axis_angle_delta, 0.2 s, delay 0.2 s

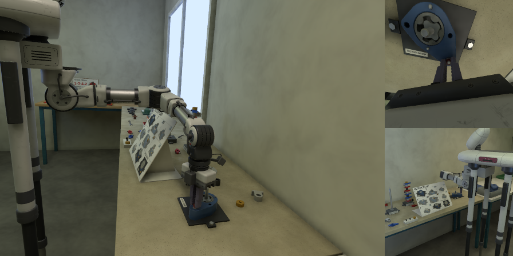R 588 -429 60, 0 0 -100, 21 -98 0, 12. Base. Camera 214 -986 456, 51 83 -22, 86 -50 7

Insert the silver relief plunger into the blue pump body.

position: 0.0 0.0 -0.6; gripper: 0.7
base: 0.0 0.0 0.0
